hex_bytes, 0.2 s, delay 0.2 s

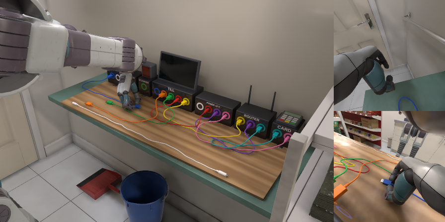R -154 720 1255, 36 92 -16, -42 1 -91, 7, tips 25 37 133, 27 75 135, 9 55 93. L -521 620 1525, 13 96 24, 84 2 -54, 15, tips 24 -33 133, 26 -84 135, 9 -54 93. Base. Camera 730, 0 51 86, 100 0 0

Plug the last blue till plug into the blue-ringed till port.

800800800800800800FFF81386A7C081E7647B88007F37D8800800800800800800DF5800800800800800800800800800800800800
